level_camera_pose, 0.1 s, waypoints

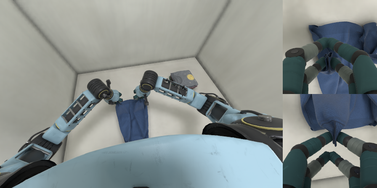R -11 545 300, -21 96 18, -96 -16 -23, 0, tips 18 -1 131, 19 15 131, -19 4 131, -19 -5 132. L -152 545 269, 12 96 25, 97 -16 16, 0, tips 19 1 131, 19 -8 132, -19 -11 133, -19 6 132. Base. Camera 1479, 0 87 50, 100 0 0
R497636325479596518404484477000t500500500i500500500m500500500r500500500 L462636317512596525597484516000t500500500i500500500m500500500r500500500 B500500500

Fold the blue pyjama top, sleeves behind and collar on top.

R500631308473594521406478474000t500531475i500454464m500458460r500543460 L467631301517594530597478513000t500469476i500545459m500547459r500455457 B501500500
